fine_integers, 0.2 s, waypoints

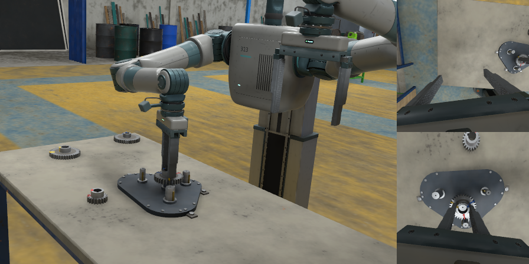R 591 55 929, 0 0 -100, -41 -91 0, 40. L 598 464 1182, 0 -1 -100, 11 -99 1, 128. Camera 1454 926 1379, -72 -64 -26, -68 73 7
59146,5468,92942,30688,-6554,-47,3952,59772,46368,118194,31312,1663,-9,12800

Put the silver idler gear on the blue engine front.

59125,5421,91493,30687,-6557,-75,2924,59748,46345,118212,31322,1665,-1,12800
